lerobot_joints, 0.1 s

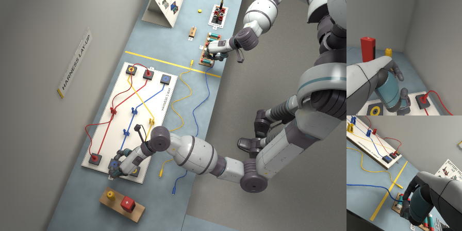R joints 45 55 -70 138 8 -88 74, 457 -162 74, 6 -10 -99, 100 1 6, 0, tips 23 45 133, 28 64 136, 9 54 87. L joints 25 25 1 99 -17 -71 105, 755 535 123, 71 3 -70, -2 -100 -6, 14, tips 24 -34 133, 26 -82 135, 9 -55 93. Torso joints 544. Base. Camera 453 851 1495, 8 -41 -91, -96 -27 4
{"right_j1.pos": 45.0, "right_j2.pos": 54.9, "right_j3.pos": -69.8, "right_j4.pos": 138.4, "right_j5.pos": 7.8, "right_j6.pos": -88.2, "right_j7.pos": 73.7, "right_grip.pos": 0, "right_thumb_x.pos": 23.3, "right_thumb_y.pos": 45.1, "right_thumb_z.pos": 133.0, "right_index_x.pos": 28.1, "right_index_y.pos": 64.5, "right_index_z.pos": 136.1, "right_middle_x.pos": 8.9, "right_middle_y.pos": 54.2, "right_middle_z.pos": 87.1, "left_j1.pos": 25.4, "left_j2.pos": 25.4, "left_j3.pos": 1.4, "left_j4.pos": 98.7, "left_j5.pos": -17.1, "left_j6.pos": -71.2, "left_j7.pos": 105.1, "left_grip.pos": 11, "left_thumb_x.pos": 24.2, "left_thumb_y.pos": -34.3, "left_thumb_z.pos": 133.5, "left_index_x.pos": 25.7, "left_index_y.pos": -81.8, "left_index_z.pos": 135.1, "left_middle_x.pos": 8.8, "left_middle_y.pos": -54.8, "left_middle_z.pos": 92.7, "t1.pos": 544.5, "forward.pos": 0.0, "left.pos": 0.0, "turn_left.pos": 0.0}

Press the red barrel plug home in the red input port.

{"right_j1.pos": 45.0, "right_j2.pos": 55.0, "right_j3.pos": -69.8, "right_j4.pos": 138.4, "right_j5.pos": 7.8, "right_j6.pos": -87.9, "right_j7.pos": 73.7, "right_grip.pos": 0, "right_thumb_x.pos": 24.8, "right_thumb_y.pos": 48.6, "right_thumb_z.pos": 131.8, "right_index_x.pos": 28.9, "right_index_y.pos": 59.5, "right_index_z.pos": 133.0, "right_middle_x.pos": 8.9, "right_middle_y.pos": 54.2, "right_middle_z.pos": 87.7, "left_j1.pos": 26.2, "left_j2.pos": 21.2, "left_j3.pos": 2.7, "left_j4.pos": 94.1, "left_j5.pos": -22.9, "left_j6.pos": -62.4, "left_j7.pos": 114.3, "left_grip.pos": 12, "left_thumb_x.pos": 24.1, "left_thumb_y.pos": -33.5, "left_thumb_z.pos": 134.0, "left_index_x.pos": 25.7, "left_index_y.pos": -81.7, "left_index_z.pos": 135.1, "left_middle_x.pos": 8.8, "left_middle_y.pos": -55.1, "left_middle_z.pos": 92.7, "t1.pos": 544.6, "forward.pos": -0.2, "left.pos": -0.1, "turn_left.pos": 0.0}
